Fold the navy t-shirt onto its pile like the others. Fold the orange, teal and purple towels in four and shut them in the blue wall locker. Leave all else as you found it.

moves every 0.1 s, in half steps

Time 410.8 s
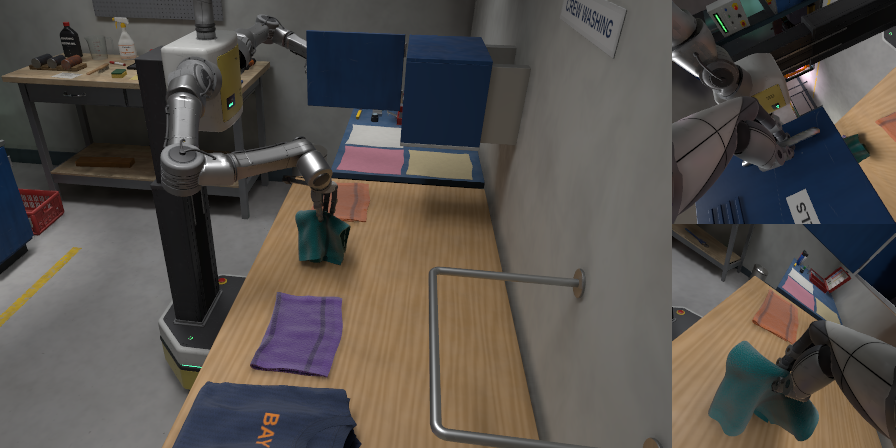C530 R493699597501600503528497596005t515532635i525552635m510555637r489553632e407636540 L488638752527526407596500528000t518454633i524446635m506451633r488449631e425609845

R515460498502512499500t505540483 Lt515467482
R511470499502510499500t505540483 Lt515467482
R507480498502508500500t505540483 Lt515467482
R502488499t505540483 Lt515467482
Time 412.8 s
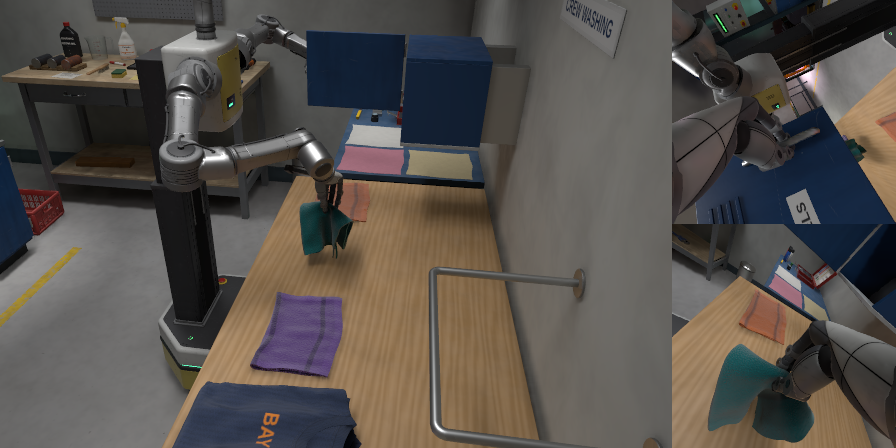C530 R496692597502600505536495593005t516533635i525552635m510556637r489553632e408633539 L488638752527526407596500528000t518454633i524446635m506451633r488449631e425609845

Rt505540483 Lt515467482
Rt505540483 Lt515467482
Rt505540483 Lt515467482
Rt505540483 Lt515467482
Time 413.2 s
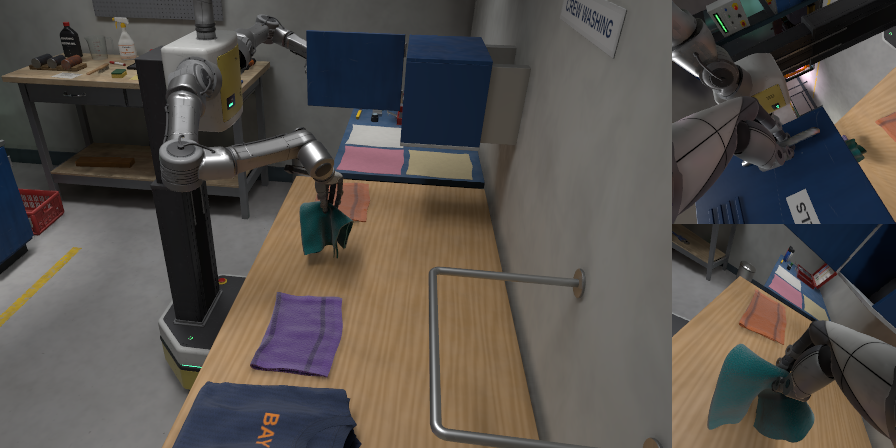C530 R496692597502600505536495593005t516533635i525552635m510556637r489553632e408633539 L488638752527526407596500528000t518454633i524446635m506451633r488449631e425609845

Rt505540483 Lt515467482
Rt505540483 Lt515467482
Rt505540483 Lt515467482
Rt505540483 Lt515467482
Rt505540483 Lt515467482
R498498501500502498500t505540483 Lt515467482
R499498504500506498500t505540483 Lt515467482
R504498507500512500500t505540483 Lt515467482i496522489
R510498511500518500500t505540483 Lt515467482
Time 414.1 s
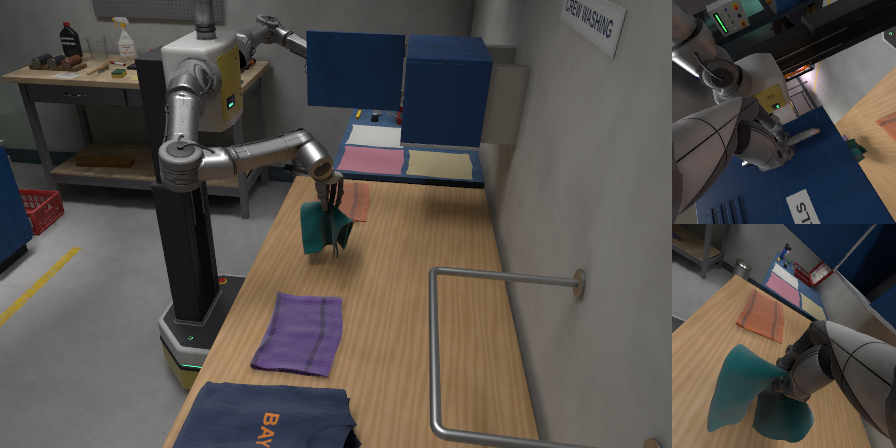C530 R497692597502600505540495592005t516533635i525552635m510556638r489553632e407634539 L488638752527526407596500528000t518454633i524446635m506451633r488449631e425609845

R515498514500524500500t505540483 Lt515467482
R516498517498528500500t505539483 Lt515468482
R518498517498530500500t505539483 Lt515467482
R520498519500532500500t505539483 Lt515468482
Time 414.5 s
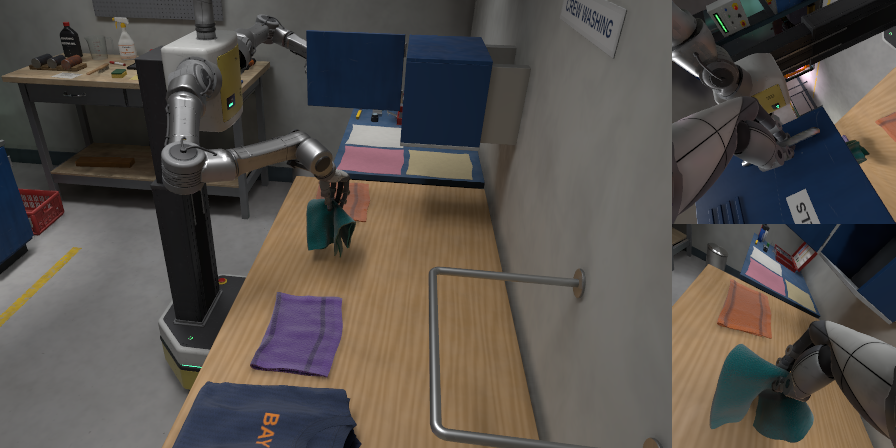C530 R501692600502600504557496582005t516533635i525552635m510556638r489552632e408636540 L488638752527526407596500528000t518454633i524446635m506451633r488449631e425609845

R520498517500532500500t505539483 Lt515468482
R518498517499532498500t505539483 Lt515468482
R518498517499532498500t505539483 Lt515468482
R518500517500532500500t505539483 Lt515468483
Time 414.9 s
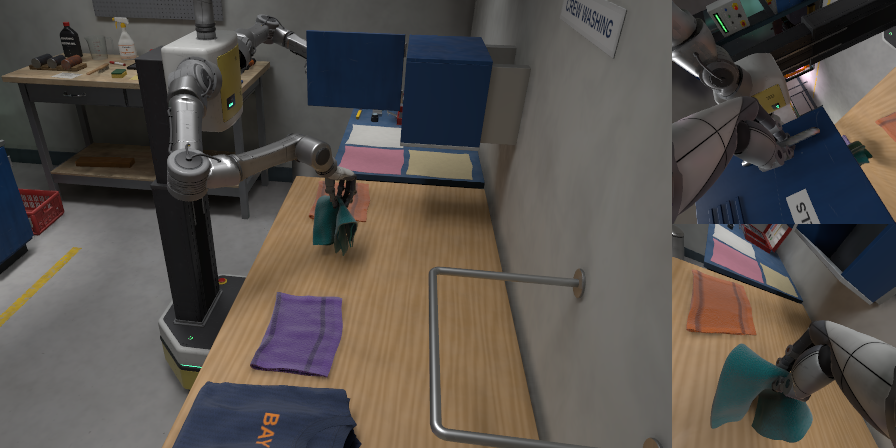C530 R506692604503600503574496567005t516533635i525552635m510556638r489552632e410642542 L488638752527526407596500528000t518454633i524446635m506451633r488449631e425609845

R518500517500532500500t505539483 Lt515468483
R519500515500532500500t505539483 Lt515468483
R519500515498532500500t505539483 Lt515468482
R519500515498532500500t505539483 Lt515468483
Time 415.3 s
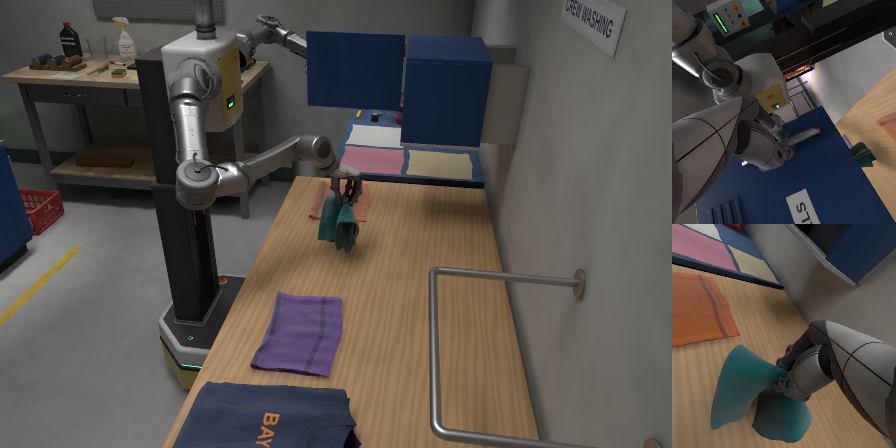C530 R511693607503600502588497548005t516533635i525552635m510556638r489552632e414651546 L488638752527526407596500528000t518454633i524446635m506451633r488449631e425609845

R519500515498532500500t505539483 Lt515468483
R521502516500532500500t505539483 Lt515468483
R523504516500530500500t505539483 Lt515468483
R523506516500530502500t505539483 Lt515468483
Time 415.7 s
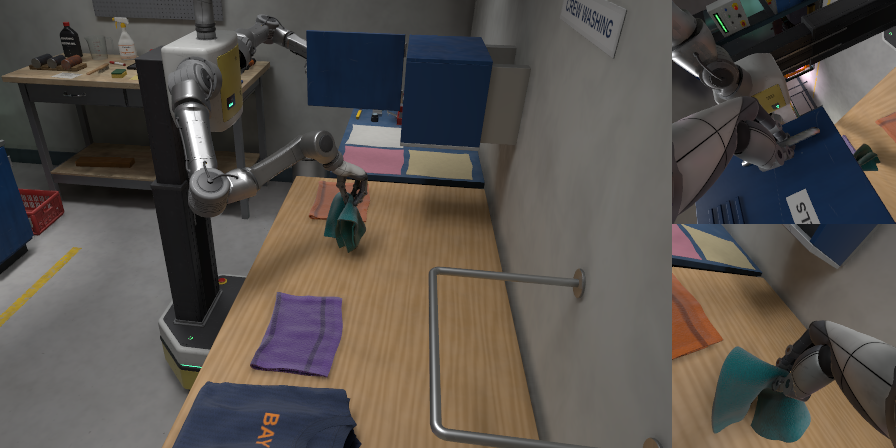C530 R517694611502600502596497526004t516533635i525552635m510556638r489552632e419660553 L488638752527526407596500528000t518454633i524446635m506451633r488449631e425609845

R523508516498532501500t505539483 Lt515468483
R521508516498532501500t505539483 Lt515468483i496523488
R517510513500532502500t505539483 Lt515468483
R514512510500532500500t505539483 Lt515468483
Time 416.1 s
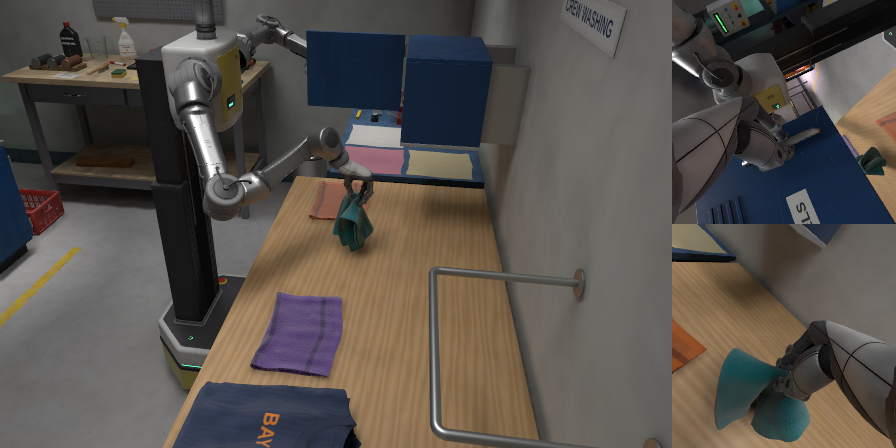C530 R522696614501600501600499503004t516533635i525552635m510556638r489552632e426667561 L488638752527526407596500528000t518454633i524446635m506451633r488449631e425609845

R511516507498528500500t505539483 Lt515468482i496522488
R503520505498522501500t505539483 Lt515468482
R500526500500516502500t505539483 Lt515468482
R498536500500508500500t505539483 Lt515468482i495522488
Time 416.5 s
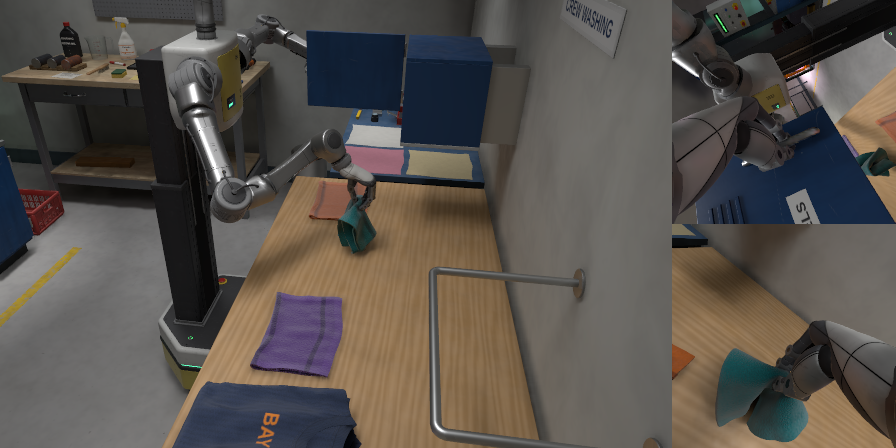C530 R524701615500600500599500486004t516533635i525552635m510556638r489552632e429673567 L488638752527526407596500528000t518454633i524446635m506451633r488449631e425609845

R496544499t505539483 Lt515468483
R494548499t505539483 Lt515468483
R496540499t505539483e490510506 Lt515468483i494523488
R496528499t505539483 Lt515468483
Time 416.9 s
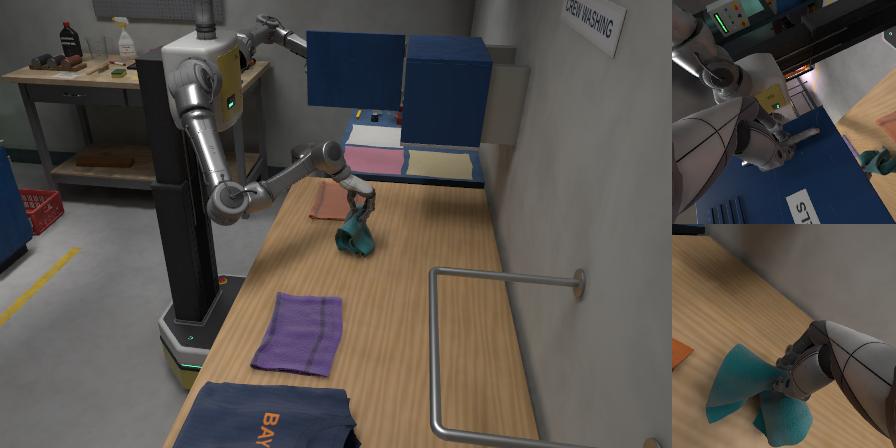C530 R524710615500600500599500485004t516533635i525552635m510556638r489552632e426676569 L488638752527526407596500528000t518454633i525447635m506451633r488449631e425609845

R496514499t505539483 Lt515468483
R496504499t505539483 Lt515468483
Rt505539483 Lt515468483
Rt505539483 Lt515468483
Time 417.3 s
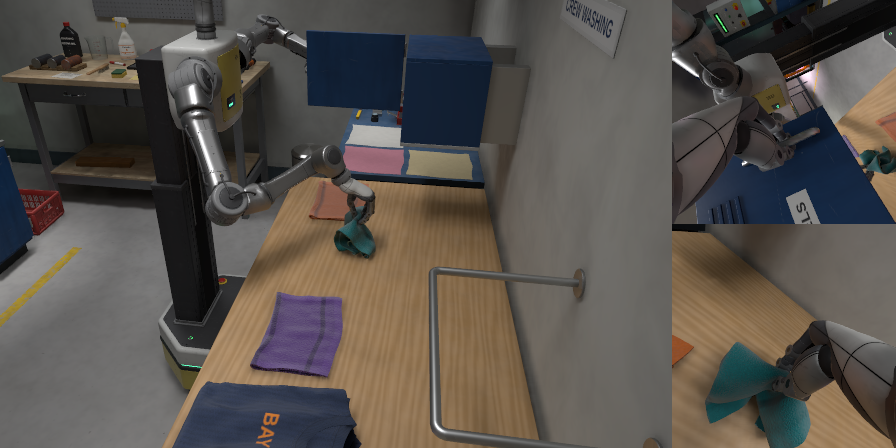C530 R523713615500600500599500485004t516533635i525552635m510556638r489552632e425677569 L488638752527526407596500528000t518454633i525447635m506451633r488449631e425609845

Rt505539483 Lt515468483
Rt505539483 Lt515468483
Rt505539483 Lt515468483
Rt505539483 Lt515468483
Rt505539483 Lt515468483
Rt505539483 Lt515468483
Rt505539483 Lt515468483
Rt505539483 Lt515468483
Rt505539483 Lt515468483
Rt505539483 Lt515468483
Rt505539483 Lt515468483
Rt505539483 Lt515468483
Rt505539483 Lt515468483
Rt505539483 Lt515468483
Rt505539483 Lt515468483
Rt505539483 Lt515468483
Rt505539483 Lt515468483
Rt505539483 Lt515468483
Rt505539483 Lt515468483
Rt505539483 Lt515468483
Rt505539483 Lt515468483
Rt505539483 Lt515468483
Rt505539483 Lt515468483
Rt505539483 Lt515468483
Rt505539483 Lt515468483
Rt505539483 Lt515468483
Rt505539483 Lt515468483
Rt505539483 Lt515468483
Rt505539483 Lt515468483
Rt505539483 Lt515468483
Rt505539483 Lt515468483
Rt505539483 Lt515468483
Rt505539483 Lt515468483
Rt505539483 Lt515468483
Rt505539483 Lt515468483
Rt505539483 Lt515468483
Rt505539483 Lt515468483
Rt505539483 Lt515468483
Rt505539483 Lt515468483
Rt505539483 Lt515468483
R498494500t505539483 Lt515468483
R499488498499500496500t505539483 Lt515468483
R500478498498500491500t505539483 Lt515468483
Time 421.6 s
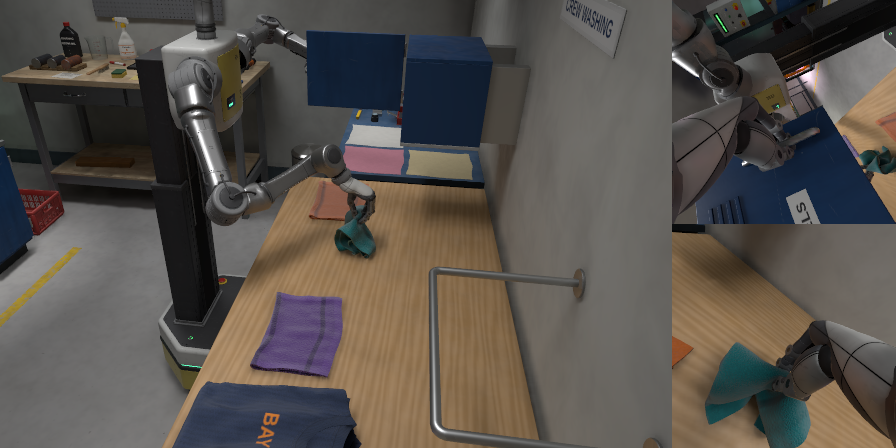C530 R524712615501600500599499486004t516533635i525552635m510556638r489552632e425676569 L488638752527526407596500528000t518454633i525446635m506451633r488449631e425609845

R503466497498502485500t505539484 Lt515468483
R507456496499502481500t505539484 Lt515468483
R507452496497500479500t505538483 Lt515468483
R510454494496500476500t505538483 Lt515468483
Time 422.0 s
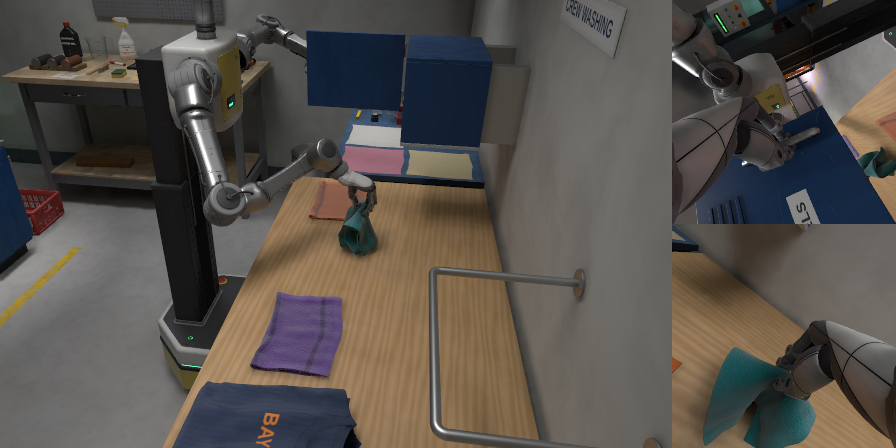C530 R526704614514599498598486485004t516534635i526553635m510557638r489552632e424676568 L488638752527526407596500528000t518454633i525447635m506451633r488449631e425609845

R512460495496500474500t505538483 Lt515468483
R514468495496500474500t505538483 Lt515468483
R514476495496500474500t505538483m495484491 Lt515468483
R516484496497502472500t505537483 Lt515468483
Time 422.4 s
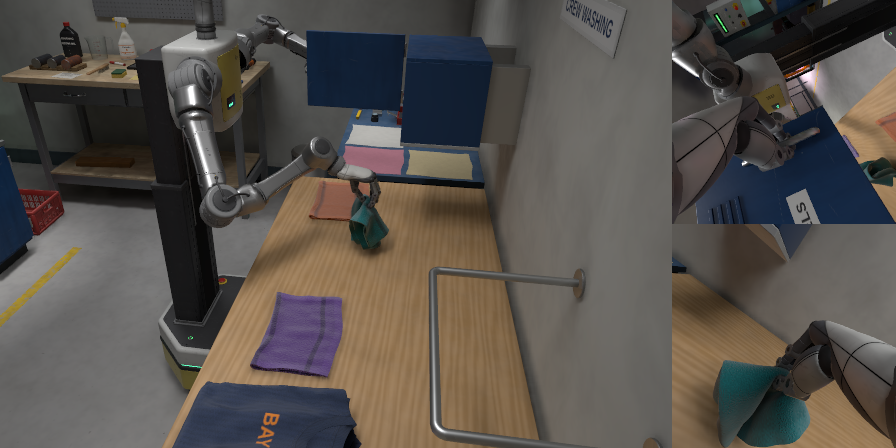C530 R531696613532595495594468486004t516535635i526554636m510557638r489552632e420678569 L488638752527526407596500528000t518454633i525447635m506451633r488449631e425609845

R516492496497502472500t505537484e483520512 Lt515468483
R520500495497500472500t505537484e482522516 Lt515468483
R524508494497500472500t505537484 Lt515468483
R524514494497500472500t505537484 Lt515468483
